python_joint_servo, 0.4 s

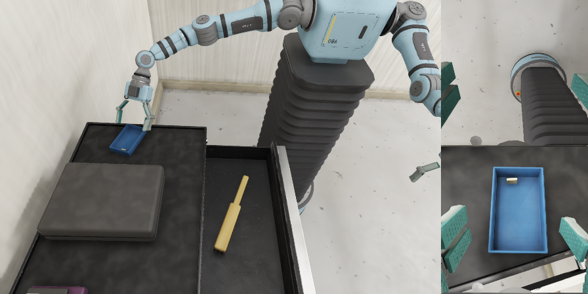R joints -7 76 35 124 -46 -58, 311 -748 1017, 64 -20 -74, -29 -96 0, 100. L joints 67 0 46 0 -113 0, 552 211 1075, 0 0 -100, 0 -100 0, 120. Torso joints 459. Camera 987 -474 1714, -64 5 -76, 0 100 6
right.servo_j([-0.130, 1.328, 0.605, 2.170, -0.794, -1.013])
right.gripper.move(0.100)
left.servo_j([1.168, -0.001, 0.799, -0.001, -1.967, 0.000])
left.gripper.move(0.120)
torso.move(0.459)

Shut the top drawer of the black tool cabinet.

right.servo_j([-0.306, 1.438, 0.983, 2.033, -0.663, -0.608])
left.servo_j([1.169, -0.001, 0.797, -0.001, -1.966, 0.000])
